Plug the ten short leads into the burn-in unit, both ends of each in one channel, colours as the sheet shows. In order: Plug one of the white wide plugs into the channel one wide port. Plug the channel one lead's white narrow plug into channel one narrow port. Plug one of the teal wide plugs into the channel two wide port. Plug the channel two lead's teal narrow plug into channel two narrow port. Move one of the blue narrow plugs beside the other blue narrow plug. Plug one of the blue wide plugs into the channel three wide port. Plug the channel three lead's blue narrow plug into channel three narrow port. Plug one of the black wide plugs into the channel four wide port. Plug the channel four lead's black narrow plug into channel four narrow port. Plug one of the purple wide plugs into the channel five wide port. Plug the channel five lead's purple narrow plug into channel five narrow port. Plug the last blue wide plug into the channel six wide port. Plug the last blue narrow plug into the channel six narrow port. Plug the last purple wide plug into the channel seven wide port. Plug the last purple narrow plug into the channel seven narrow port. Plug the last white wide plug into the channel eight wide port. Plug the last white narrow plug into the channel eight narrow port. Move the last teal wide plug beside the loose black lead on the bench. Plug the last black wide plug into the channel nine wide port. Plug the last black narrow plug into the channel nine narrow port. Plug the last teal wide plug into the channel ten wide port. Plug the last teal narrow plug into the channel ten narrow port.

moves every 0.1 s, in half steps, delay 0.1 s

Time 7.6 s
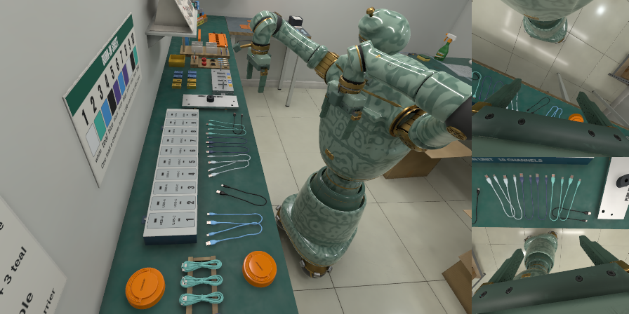C542 R526616488500600499466501594110e545575557 L587612418500600500535500406110e620557354

hold
R502494500 L502496500
R502484500e504484501 L504484501e511480506
R504470501e510470502 L504470503e517460509
R506456501500500502500e512456500 L504458503500500502500e520448511
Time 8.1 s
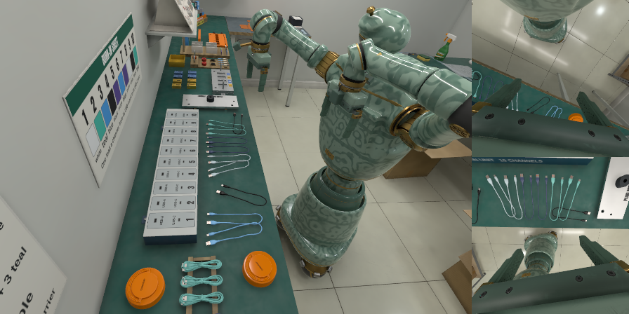C542 R527612488500600499466501594110e546571557 L587609418500600500535500406110e622553355

R504448503e514450498 L504450501e520446511
R502444500e515446496 L502444500e520446511
R500450500e513450496 L500448500e516450511
R500456500e512454498 L500454500e515452509
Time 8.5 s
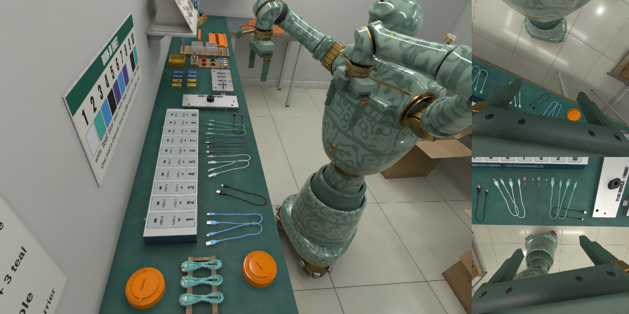C542 R527601489499600499465500594110e549560556 L587598418499600500535500406110e627541357

R500458500e512454498 L502458500e513454508
R502456500e512452498 L502458500e511454508
R502456500e511454498 L502458500e511454508
R500456500e511454498 L500458500e509454508
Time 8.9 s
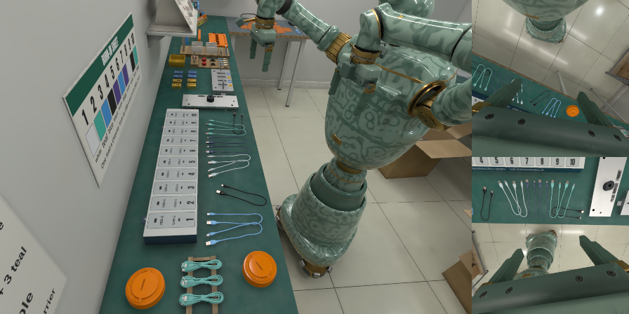C542 R527592489499600499466500594110e551550556 L588589418499600500535500406110e629532359

R500458500e511452498 L500456500e509454508
R500456498e511452498 L498454500e509452508
R500456498e509452497 L500454500e509452508
R500454500e511450496 L500454500e509452508
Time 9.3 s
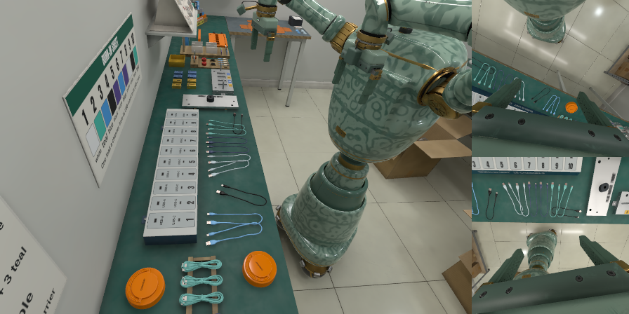C542 R527583488499600499466500594110e553540555 L587580418499600499535500406110e631522360

R500458500e509452497 L500458500e509454508
R500468500e506458499 L500468500e505458505
R498482500500500498500e502474498 L500482500e502472502
R498494500e500490498 L498494500500500498500e500488502
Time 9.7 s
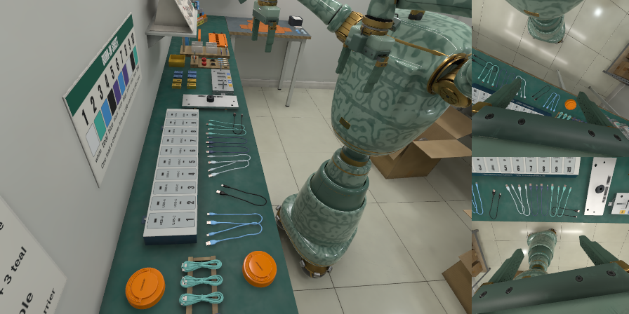C542 R527577488499600499466500594110e555533554 L587573418499600500535500406110e632515361

hold
hold
hold
hold
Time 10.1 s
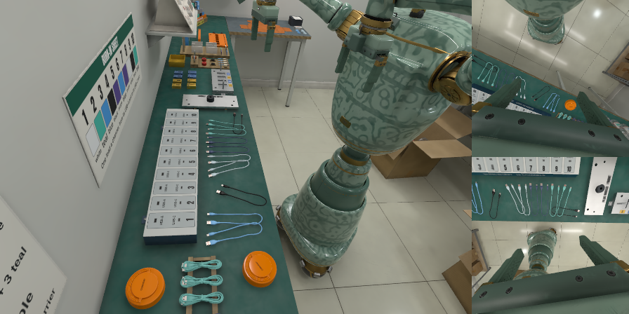C542 R526577488500600500466500594110e555532554 L587573418500600500535500406110e632513361

R502498500
B502502499
B505506498
B508510496
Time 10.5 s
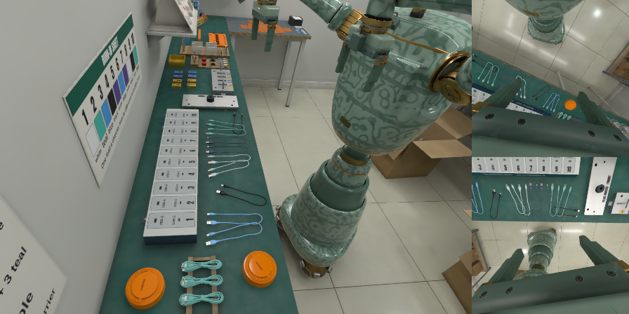C542 R526577488500600499466500594110e555532553 L586573417500600499535499406110e631513360

L501500496 B511513495
B514516494
B517519492
B519521491
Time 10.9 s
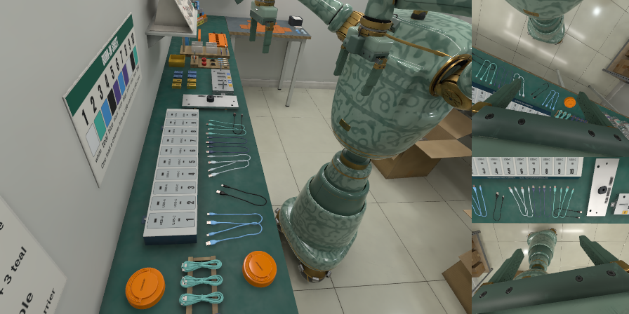C542 R524577483500600499467500594110e553532549 L583573411500600500533500406110e628513355

B521524490
B523527490
B525529489
B526530488
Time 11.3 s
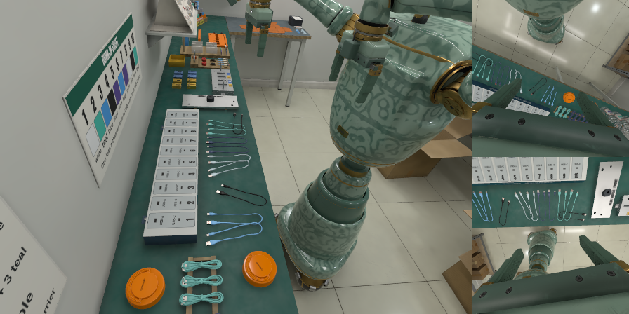C542 R518577472500600500470500595110e550532536 L575573399500600500530500405110e617513340

B528532487
B529533486
B530534486
B530534486
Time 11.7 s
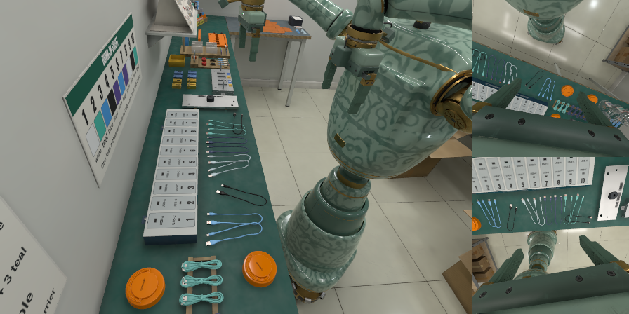C542 R512577461500600500474500597110e546532523 L566573385500600500526500404110e606513325

B530534486
B530534486
B529533487
B528532487
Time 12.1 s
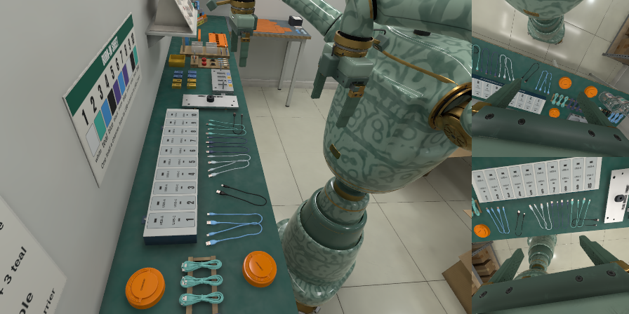C542 R504577449500600500478500598110e541532510 L555573371500600500523500403110e593513309

B527531488
B525530489
B524528489
B522525490
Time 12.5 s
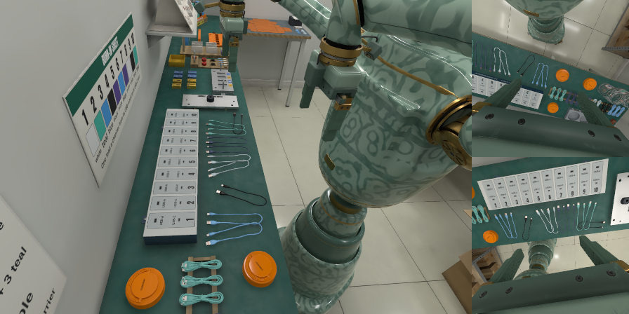C542 R498577438500600500481500598110e536532499 L546573359500600500519500402110e581513296

B520522491
B517520492
B514517493
B511514494
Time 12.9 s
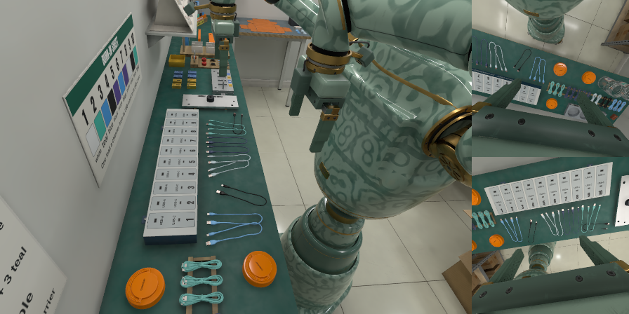C542 R493577432500600500484500599110e533532491 L539573351500600500517500401110e573513287

B509510496
B506506497
B503503499
hold
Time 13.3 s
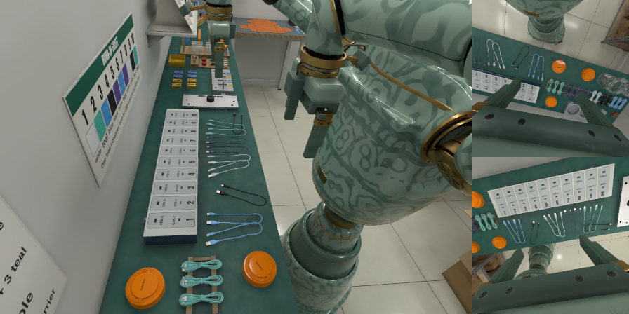C542 R491577429500600500485500599110e532532488 L536573348500600500516500401110e570513284

hold
hold
hold
hold
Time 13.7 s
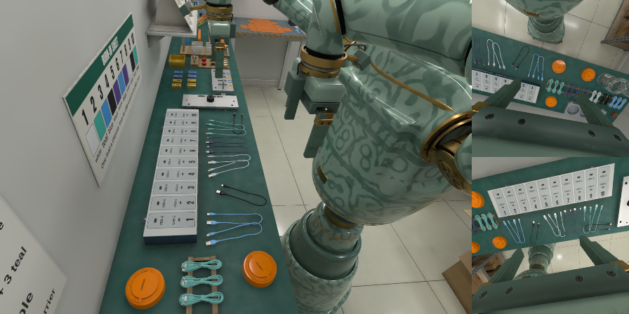C542 R491577429500600500485500599110e532532488 L536573348500600500516500401110e570513284

E490510
E472528
E456544
E456544
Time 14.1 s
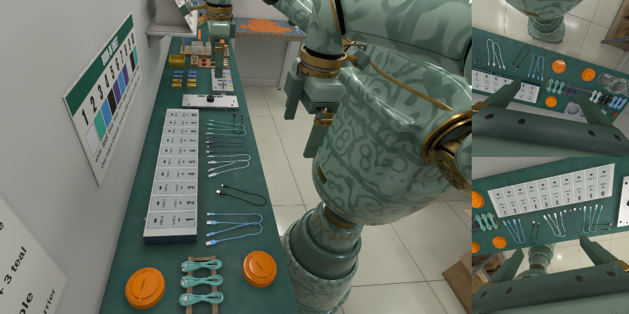C542 R491577429500600500485500599110e532532488 L536573348500600500516500401110e570513284

hold
hold
hold
hold
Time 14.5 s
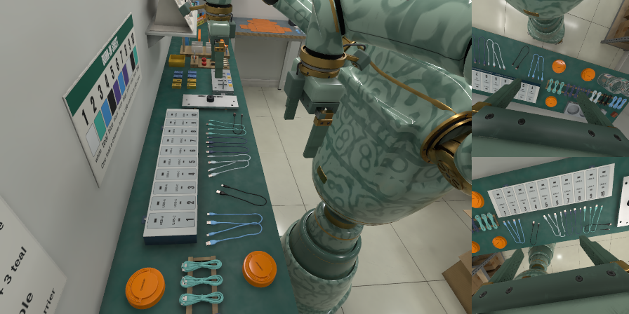C542 R491577429500600500485500599110e532532488 L536573348500600500516500401110e570513284

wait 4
R502502498498500500500
R500510492496500499500
R499518488493500497500e496508501
R500526482489500498500e497510503
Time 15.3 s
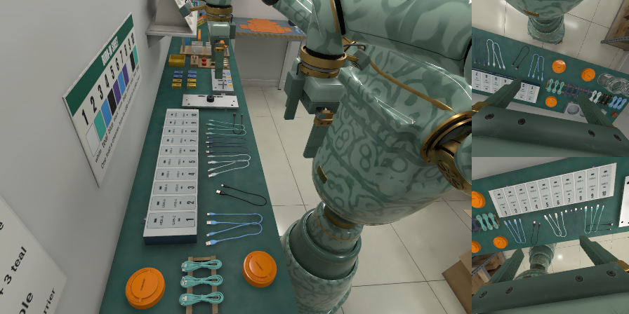C542 R491578429500600498485502599110e531533488 L536573348500600500516500401110e570513284

R500534473485500497500e495518505
R503540467481502496500e494526508
R505544460476504495500e494526508
R507546451472506494500e494530510
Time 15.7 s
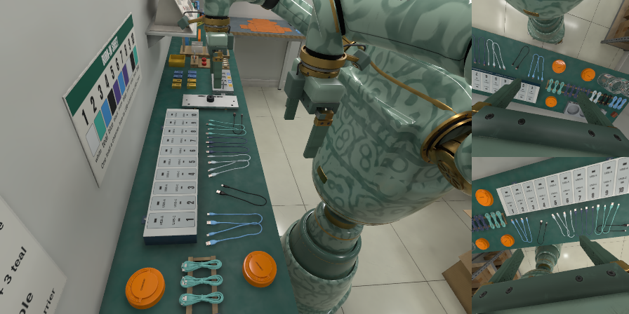C542 R491585423502599488485512598110e530536489 L536573348500600500516500401110e570513284

R512548444467508491500e494534510
R517548439462512488500e494536510
R518546434460518485500e497540515
R521542430457524481500e498548517
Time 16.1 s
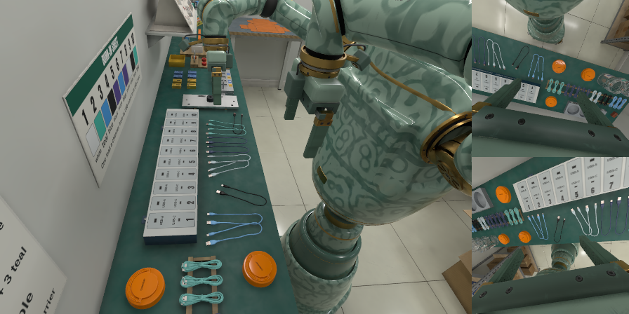C542 R493596410507592463495538592110e529545491 L536573348500600500516500401110e570513284

R522536427452530476500e497548515
R519528428451536472500e502548516
R513520431450544468500e504550518
R509516439450548462500e506550517
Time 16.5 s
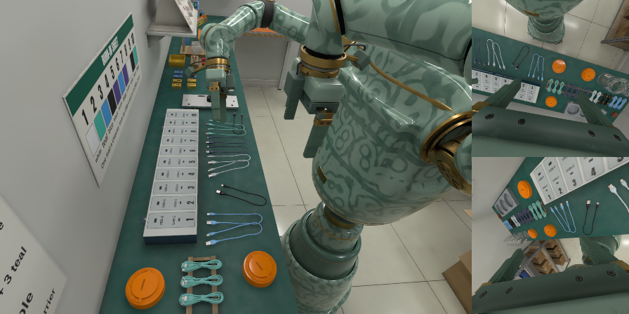C542 R497603395510573432523564573110e528555494 L536573348500600500516500401110e570513284

R499512451451554458500e511552520
R488512464453560455500e513552520
R479514478454564453500e515552519
R470520495458566452500e517550519
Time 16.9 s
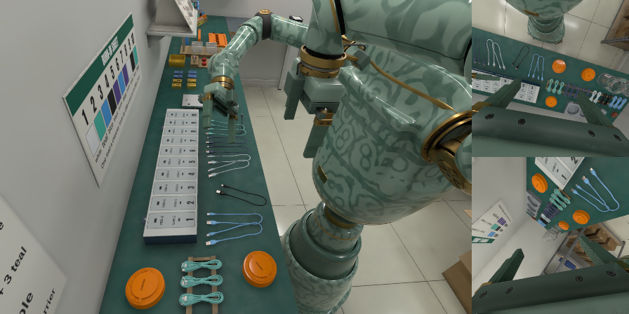C542 R496606386495545411565569531110e530565497 L536573348500600500516500401110e570513284

R461530511462568451500
R459540528466570450500
R461552546472572449500
R466564559477572452500
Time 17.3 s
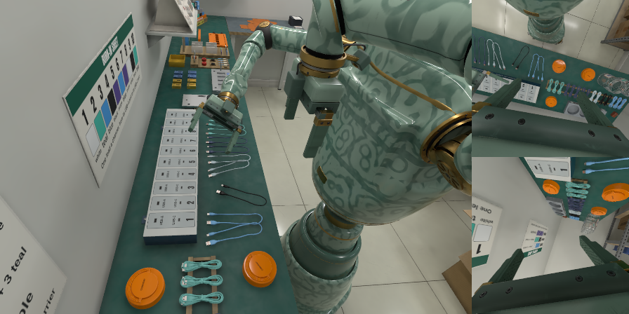C542 R488613389462528412587543476110e534574501 L536573348500600500516500401110e570513284

R473574572482570455500
R485578579486566458500
R497580585491564461500
R506580589496562466500e521524512
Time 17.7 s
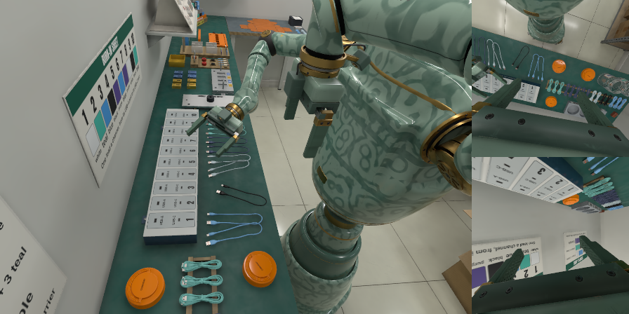C542 R484629405433534434573510432110e540581505 L536573348500600500516500401110e570513284

R516576587499556469500e519520510
R523568583502550475500e519518510
R530562579505546476500e519518510
R532552571506540480500e516514509
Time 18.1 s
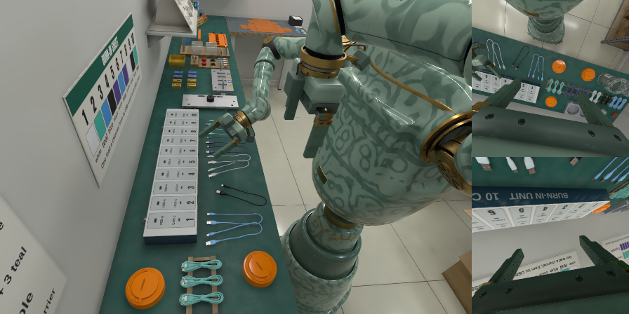C542 R488644423421549463542498409110e544585507 L536573348500600500516500401110e570513284

R533544562507532484500e516512507
R530536553508526488500e512508506
R526528543506522490500
R520520532505516493500
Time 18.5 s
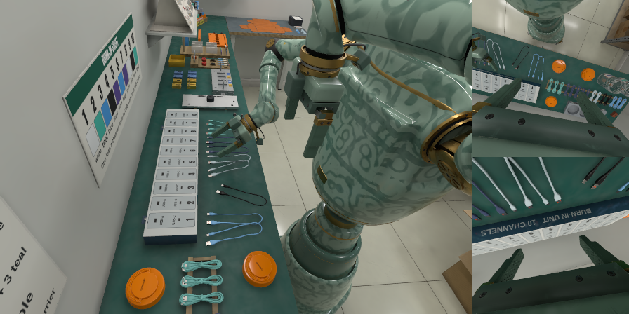C542 R494652434421558481522498403110e547587508 L536573348500600500516500401110e570513284

R513512522505510495500
R507504511503506497500
R503500503
hold
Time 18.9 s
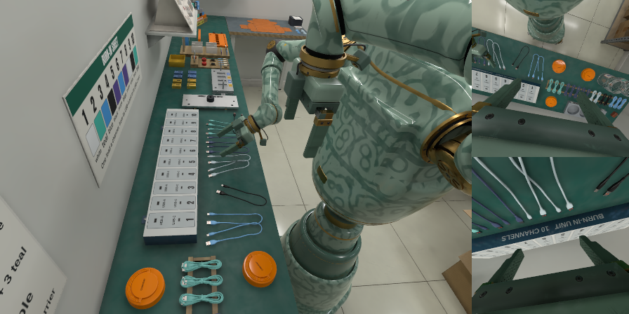C542 R497655440422561489513500401110e548588509 L536573348500600500516500401110e570513284

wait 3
L501500504502500500500
L500502508505500497500
L499504515509502496500e484520493
L500506518511502495500e477530491
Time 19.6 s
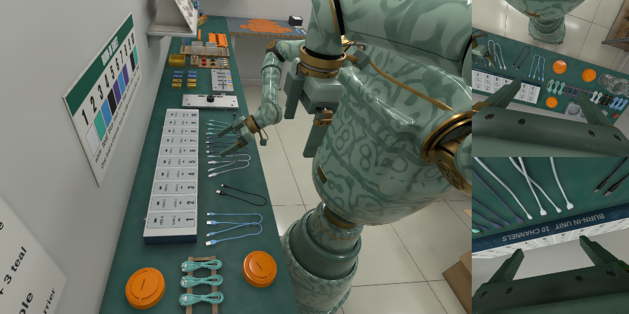C542 R497655440422561490513500401110e548588509 L536573349501600501516501401110e569514284

L501508522513502493500e473534490
L500506527516500490500e471538490
L499506531522500489500e470548486
L499506531524500488500e470556484
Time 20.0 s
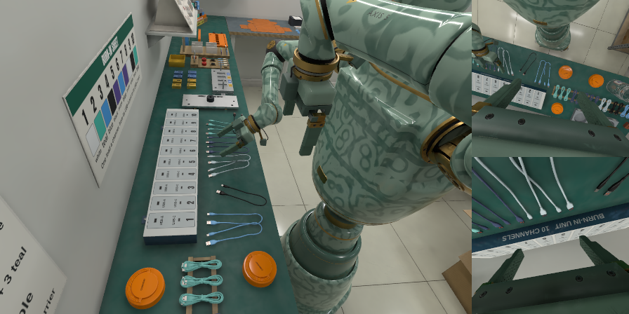C542 R497655440422561490513500401110e548588508 L536575355507599513515511402110e562523282

L497506531526498486500e469564482
L497504531529496485500e469574482
L494502528531494483500e473580481
L491500525535492482500e479586480
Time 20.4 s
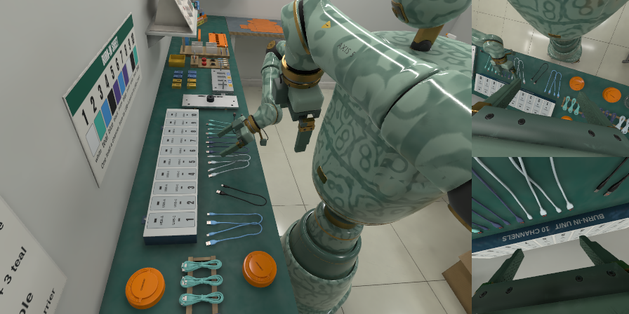C542 R497655440422561490513500401110e548588509 L536576362517593532519529406110e556538278

Re500500498 L488500519534490480500e483592481
L485500514536486479500e490594484
L479500507536482477500e500598482
L475502498537480475500e507604484
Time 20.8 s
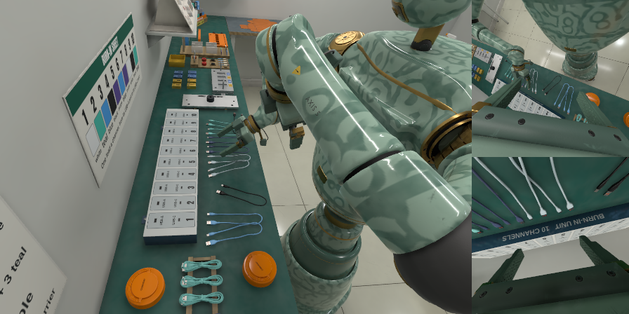C542 R497655440422561490513500401110e548588508 L533576365526579556532547418110e554557275

L470506486537478473500e517608484
L468512477535474472500e526606486
L466518467533472472500e534600488
L464526459531470473500e544596488
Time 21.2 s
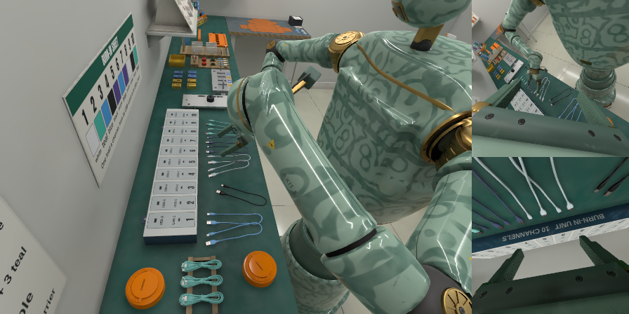C542 R497655439422562490513500401110e548588509 L526578362527556578555557440110e559579272

L464534449528468471500e553590490
L466540440526466470500e561584490
L470548433524466470500e568576491
L477554427522466468500e572568492
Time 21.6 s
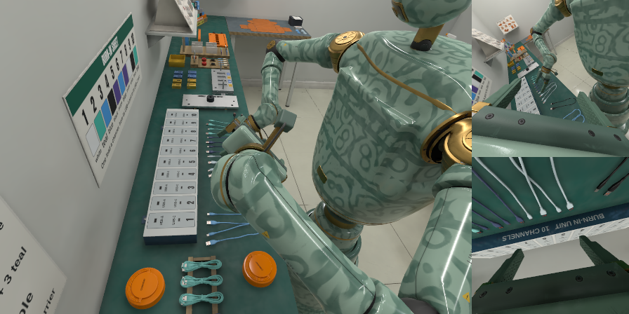C542 R497655439422561490513500401110e548588509 L518585351516534593579552467110e571596269

L483558424518466469500e574560493
L488562421516466470500e577550495
L496564421512466473500e577542497
L503564421510468473500e575532497
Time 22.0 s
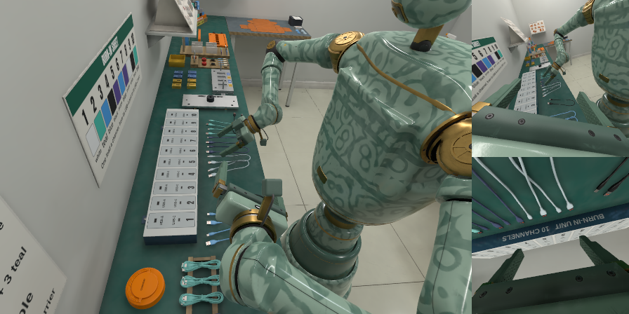C542 R497655439422561490513500401110e548588509 L515598334498520598593535495110e587607268

L509562424507472476500e569524497
L512560427505474476500e565516498
L517556432503474479500e561512496
L521550438503476479500e557506497
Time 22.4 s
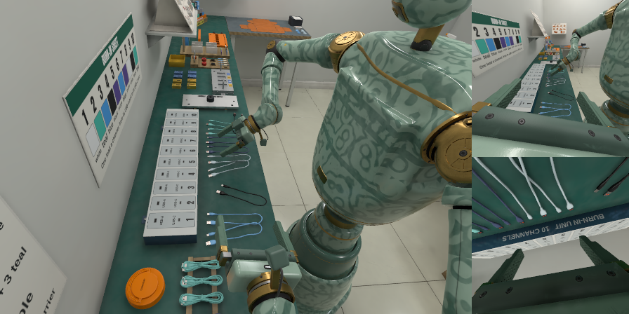C542 R497655439422561490513500401110e548588509 L516609320482517597597520515110e598611268

L522544444502480481500e549504497
L520538450501484485500e541500499
L519532457499486488500e534500498
L517524465500488490500e529498500
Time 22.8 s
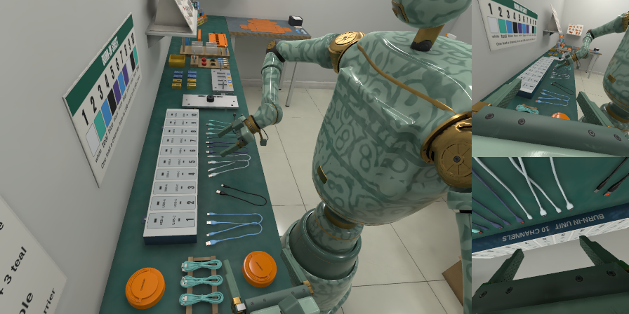C542 R497655439422561490513500401110e548588509 L521620306468519593595506531110e611611267

L515520474500492492500e522498499
L510514481501494494500e514496499
L506508490e508498498
L503502497500498498500e504500499
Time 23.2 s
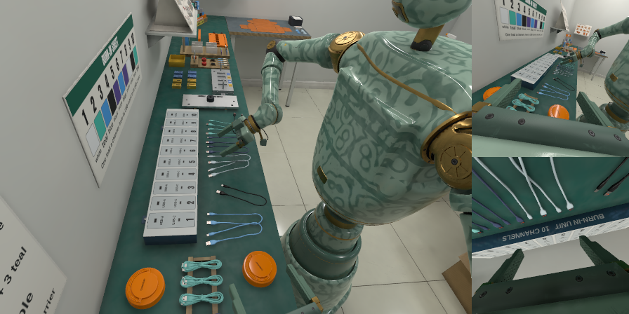C542 R497655439422561490513500401110e548588509 L523623301464520591593501537110e614611267

hold
L500498500
hold
R500502500500500500460
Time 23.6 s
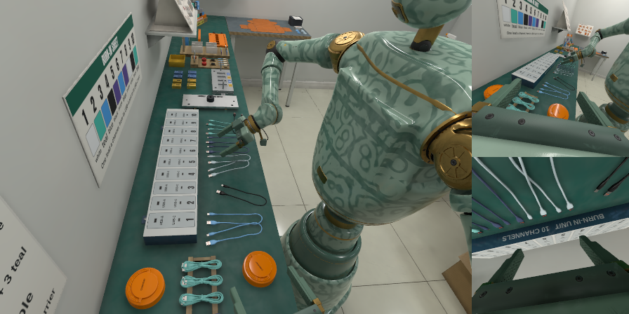C542 R497655439422561490513500401110e548588509 L524624301463521591593500538110e614611267

R504520501502500498460
R507540505503498495460
R503562505503498495460
R499570504503498495460
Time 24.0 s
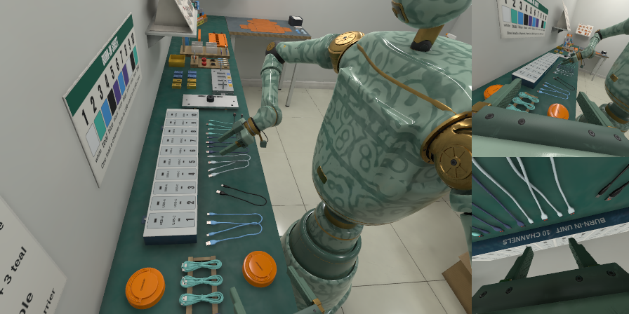C542 R498659440423563490514501401068e547589508 L524624301463521591593500538110e614611267

R498558500503498495486
R496534499
R498516498500500500500
hold
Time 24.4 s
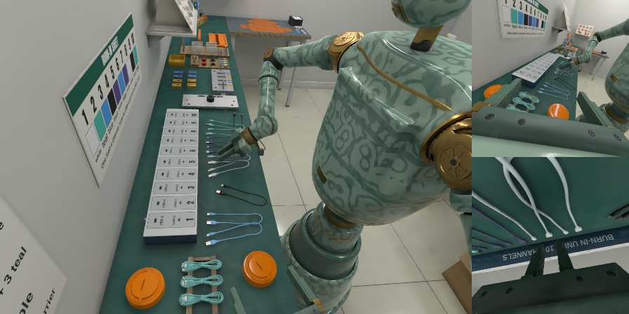C542 R497671440425565490515503401023e546594504 L524624301463521591593500538110e614611267

hold
hold
hold
R492506500
R485516499
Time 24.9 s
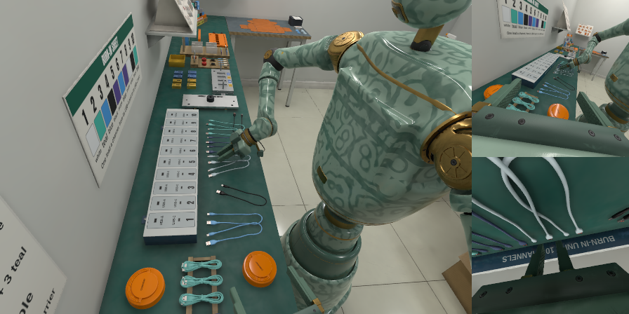C542 R497671440424565490515502401023e546595504 L524624301463521591593500537110e614611267

R479522499
R481524498
R485518497e489504486
R491512498e491502490
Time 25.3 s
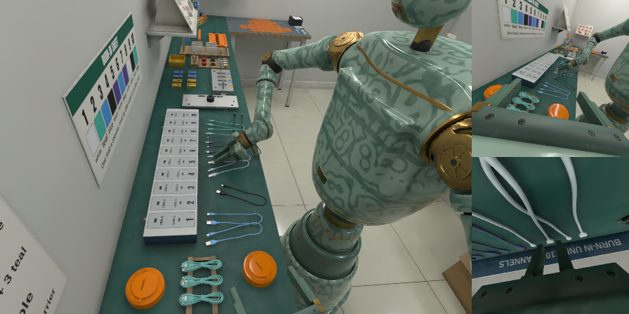C542 R493676440424565490515502401023e544597501 L524624301463521591593500538110e614611267

Re495500495
hold
hold
hold
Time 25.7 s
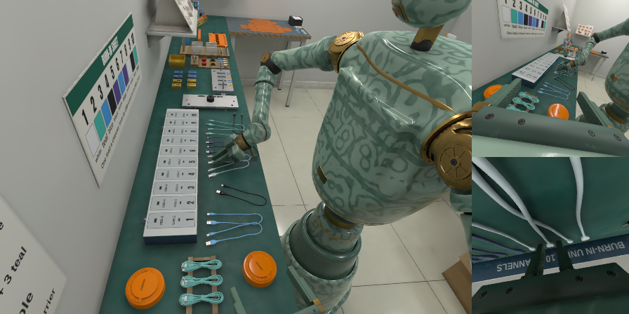C542 R492677440424565490515502401023e543597500 L524624301463521591593500537110e614611267

R500500500500500502477
hold
hold
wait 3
R500478500500500498500
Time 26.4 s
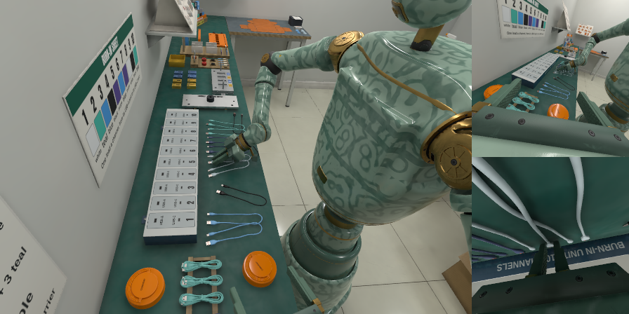C542 R492677440424564490515503401014e543597500 L524624301463521591593500537110e614611267

R500452498497502497500
R500422498482516494500
R500406500465532490500
R502406502454544486500
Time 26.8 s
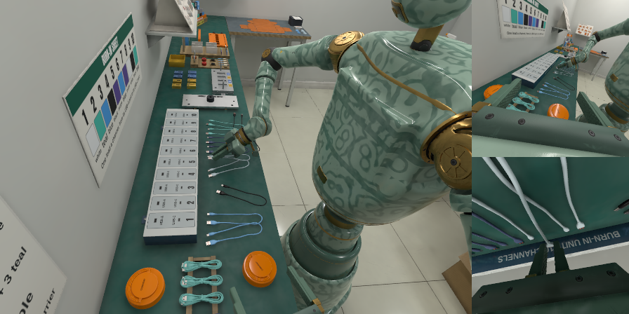C542 R492668439425565490511497401014e544593504 L524624301463521591593500537110e614611267

R502414500447550485500
R502422500445554486500
R502424500445556486500e505474513
R500428500447558485500
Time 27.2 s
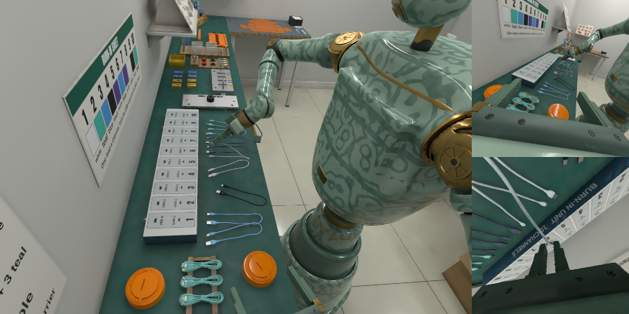C542 R492648439429570492470458414014e548585510 L524624301463521591593500537110e614611267

R500432498447558485500
R499438496447558485500
R497442497447558485500
R497444497448560487500
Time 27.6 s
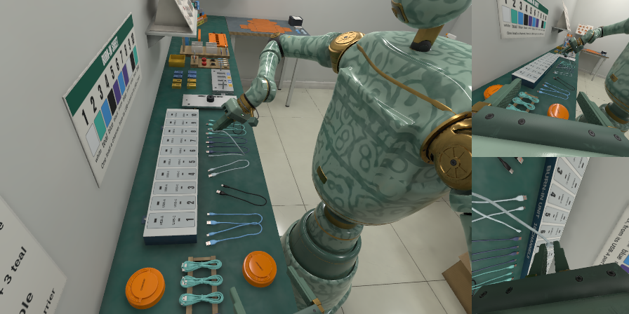C542 R492634439432573493436437456014e548581511 L524624301463521591593500537110e614611267

R497444495448562487500
R496448493450562487500
R496452491450562487500
R497454486452564486500e474484483
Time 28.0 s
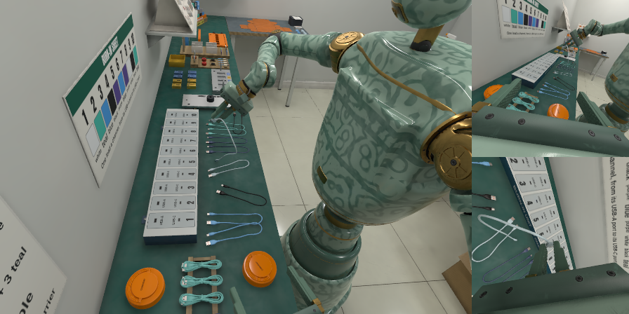C542 R491624438435576495424436505014e546580510 L524624301463521591593500537110e614611267

R501456479452564486500
R505460468452564488500
R508466455453566490500
R514474435453564490500
